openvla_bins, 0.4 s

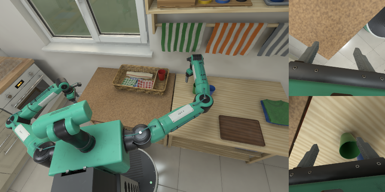R 404 -150 1149, 11 58 81, 87 -46 21, 92. L -556 34 1113, 11 58 81, 31 75 -58, 84. Base. Camera 1038, -11 -58 -80

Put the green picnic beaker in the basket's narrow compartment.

168 151 121 128 129 127 221 128 128 128 128 128 128 195 128 128 128
